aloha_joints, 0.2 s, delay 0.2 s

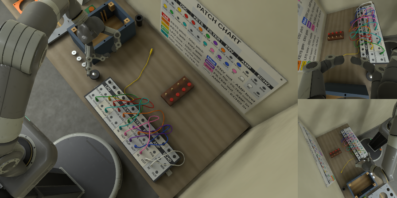R joints 5 40 39 101 149 -100 108, 585 45 249, 8 -67 -74, -95 18 -26, 16, tips 0 -21 158, 30 125 157, 0 19 160, -30 124 158. Torso joints 872. Base. Camera 311 -425 1184, 23 22 -95, 66 -75 -2
[0.091, 0.694, 0.689, 1.764, 2.598, -1.745, 1.891, 0.11, 0.000, -0.021, 0.158, 0.030, 0.125, 0.157, 0.000, 0.019, 0.160, -0.030, 0.124, 0.158, 0.872, 0.000, 0.000, 0.000]

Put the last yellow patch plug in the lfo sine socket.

[0.266, 0.791, 0.746, 1.522, 2.610, -1.494, 1.804, 0.10, 0.000, -0.021, 0.158, 0.030, 0.126, 0.156, 0.000, 0.019, 0.160, -0.030, 0.125, 0.157, 0.873, 0.000, 0.000, 0.000]
